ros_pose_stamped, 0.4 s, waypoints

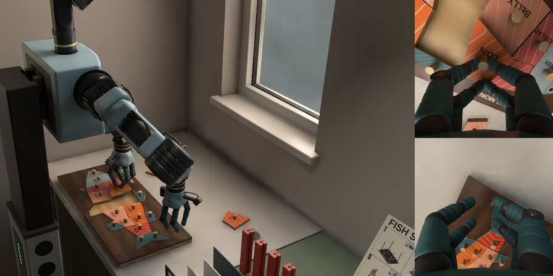R 266 -275 898, 0 0 -100, -87 -49 0, 23, tips 19 -19 131, 19 20 131, -19 20 131, -19 -20 131. L 241 78 876, -6 -1 -100, -49 87 2, 7, tips 19 11 130, 19 -12 131, -19 -5 131, -19 6 130. Base. Camera -408 -1441 1872, 50 74 -44, 84 -55 3
right_pose: {position: {x: 0.2664, y: -0.2747, z: 0.8980}, orientation: {x: -0.865, y: 0.503, z: 0.000, w: 0.000}}
right_gripper: {position: 0.0227}
right_thumb: {thumb_x: 0.0189, thumb_y: -0.0194, thumb_z: 0.1308}
right_index: {index_x: 0.0186, index_y: 0.0195, index_z: 0.1311}
right_middle: {middle_x: -0.0186, middle_y: 0.0200, middle_z: 0.1312}
right_ring: {ring_x: -0.0186, ring_y: -0.0199, ring_z: 0.1311}
left_pose: {position: {x: 0.2409, y: 0.0776, z: 0.8765}, orientation: {x: 0.253, y: -0.967, z: -0.002, w: 0.032}}
left_gripper: {position: 0.0071}
left_thumb: {thumb_x: 0.0186, thumb_y: 0.0109, thumb_z: 0.1305}
left_index: {index_x: 0.0186, index_y: -0.0124, index_z: 0.1313}
left_middle: {middle_x: -0.0186, middle_y: -0.0051, middle_z: 0.1307}
left_ring: {ring_x: -0.0186, ring_y: 0.0062, ring_z: 0.1305}
base: {forward: 0.0000, left: 0.0000, turn_left: 0.000}

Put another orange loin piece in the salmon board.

right_pose: {position: {x: 0.2657, y: -0.2746, z: 0.8982}, orientation: {x: -0.865, y: 0.503, z: 0.000, w: 0.000}}
right_gripper: {position: 0.0233}
right_thumb: {thumb_x: 0.0189, thumb_y: -0.0200, thumb_z: 0.1308}
right_index: {index_x: 0.0186, index_y: 0.0202, index_z: 0.1310}
right_middle: {middle_x: -0.0186, middle_y: 0.0205, middle_z: 0.1311}
right_ring: {ring_x: -0.0186, ring_y: -0.0205, ring_z: 0.1313}
left_pose: {position: {x: 0.2431, y: 0.0769, z: 0.8733}, orientation: {x: 0.253, y: -0.967, z: -0.003, w: 0.033}}
left_gripper: {position: 0.0000}
left_thumb: {thumb_x: 0.0186, thumb_y: 0.0024, thumb_z: 0.1270}
left_index: {index_x: 0.0186, index_y: 0.0011, index_z: 0.1256}
left_middle: {middle_x: -0.0186, middle_y: 0.0064, middle_z: 0.1248}
left_ring: {ring_x: -0.0186, ring_y: -0.0056, ring_z: 0.1248}
base: {forward: 0.0002, left: 0.0001, turn_left: 0.000}
